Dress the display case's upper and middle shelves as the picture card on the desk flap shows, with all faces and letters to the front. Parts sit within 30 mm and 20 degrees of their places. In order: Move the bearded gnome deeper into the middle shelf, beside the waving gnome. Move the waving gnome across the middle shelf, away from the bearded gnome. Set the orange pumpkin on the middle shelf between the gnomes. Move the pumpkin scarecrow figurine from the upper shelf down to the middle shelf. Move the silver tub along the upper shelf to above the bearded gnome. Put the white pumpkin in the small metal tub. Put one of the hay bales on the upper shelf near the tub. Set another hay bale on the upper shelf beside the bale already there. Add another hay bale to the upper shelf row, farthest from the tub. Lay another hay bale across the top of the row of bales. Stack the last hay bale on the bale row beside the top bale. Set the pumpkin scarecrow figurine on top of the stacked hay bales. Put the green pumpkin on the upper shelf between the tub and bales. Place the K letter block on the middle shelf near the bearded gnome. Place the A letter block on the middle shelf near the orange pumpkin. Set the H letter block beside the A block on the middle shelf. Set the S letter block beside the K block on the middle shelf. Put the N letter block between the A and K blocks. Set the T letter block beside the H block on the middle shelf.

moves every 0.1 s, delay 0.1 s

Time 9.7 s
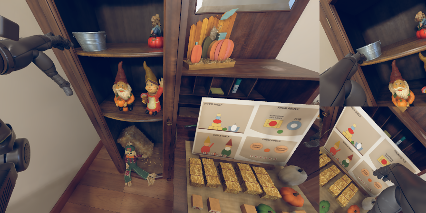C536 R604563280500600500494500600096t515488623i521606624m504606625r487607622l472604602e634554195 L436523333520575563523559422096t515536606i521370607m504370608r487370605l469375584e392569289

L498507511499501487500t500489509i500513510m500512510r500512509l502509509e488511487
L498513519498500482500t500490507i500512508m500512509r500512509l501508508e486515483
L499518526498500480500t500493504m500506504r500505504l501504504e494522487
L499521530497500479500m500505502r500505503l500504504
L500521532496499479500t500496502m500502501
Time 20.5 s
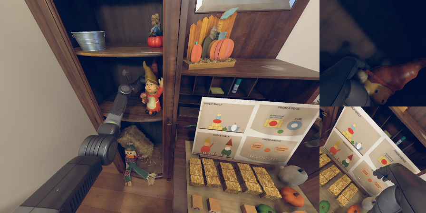C536 R603563279500600500494500600096t515488623i521606624m504606625r487607622l472604602e633554194 L491565418595500531531500405070t516498624i521414626m504413625r487411622l473416609e447584304

Lt499501500i500498500m500498500r500498500
Lt499502500i500498500m500498500r500497500l499497500
Lt498506500i500492500m500492500r500493500l498491499
Lt499511499i500488500m500485499r500488500l498485495
Lt499514496i500483497m500483498r500488499l499483492
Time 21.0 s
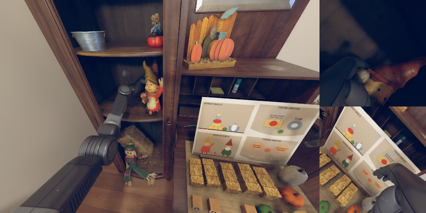C536 R603563279500600500494500600096t515488623i521606624m504606625r487607622l472604602e634554194 L491566418595500531531499405080t516503624i521409626m504408626r487406622l473410608e447584304

Lt499514494i500485495m500485496r500485496l500485491
Lt499507496l500491495
Lt500501499
Lt502499500
hold
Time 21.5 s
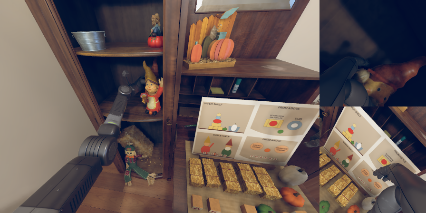C536 R603563279500600500494500600096t515488623i521606624m504606625r487607622l472604602e634554194 L491566418595500531531500405096t515519620i521388621m504387622r487387618l472390598e447584304

Lt499500499
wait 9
L499498499
hold
hold
hold
L498497498
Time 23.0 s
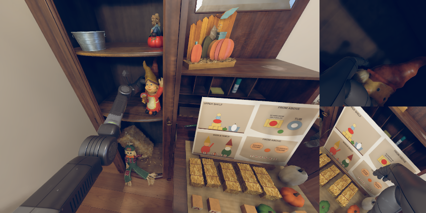C536 R603563279500600500494500600096t515488623i521606624m504606625r487607622l472604602e634554194 L491566418595500531531500405096t515518619i521388621m504387622r487387618l472390599e447584304

L495493498
L491488497
L490487497
L491489498
L494493499
